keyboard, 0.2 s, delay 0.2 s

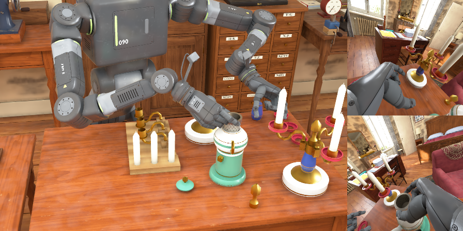R 175 641 1081, 77 57 28, 35 -1 -94, 33, tips 15 13 124, 14 77 125, 6 45 63, -10 42 56, -22 41 51. L 320 705 1210, -6 61 -79, -100 0 7, 49, tips 15 -3 125, 15 -91 126, 6 -44 74, -10 -40 66, -22 -39 60. Camera 856, 1 51 86, 100 -1 0

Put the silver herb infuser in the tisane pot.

R> f11 x15 L> x1
